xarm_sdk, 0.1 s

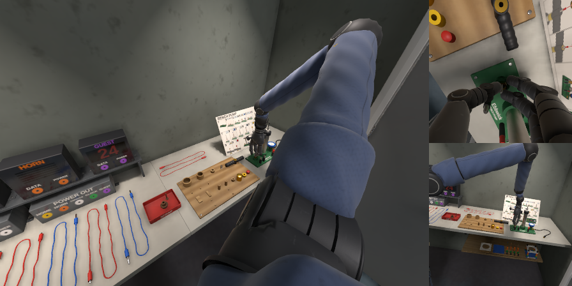R 317 -947 51, 0 -1 -100, 69 -72 1, 3, tips 0 -9 173, 15 22 178, -15 11 173. Base. Head -57 33. Camera 100 -86 701, 45 -70 -55, -84 -54 0
arm.set_servo_cartesian([317.4, -947.1, 50.8, 179.3, 0.3, 43.6])
arm.set_gripper_position(17)
arm.move_thumb(0.0, -9.3, 172.9)
arm.move_index(15.2, 21.6, 177.9)
arm.move_middle(-15.2, 10.8, 172.8)
base.move(0.0, 0.0, 0.0)
head.move(-57.3, 33.2)

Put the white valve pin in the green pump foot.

arm.set_servo_cartesian([317.5, -947.1, 50.9, 179.3, 0.3, 43.6])
arm.set_gripper_position(3)
arm.move_thumb(0.0, -7.3, 171.7)
arm.move_index(15.2, 22.1, 177.9)
arm.move_middle(-15.2, 7.2, 171.2)
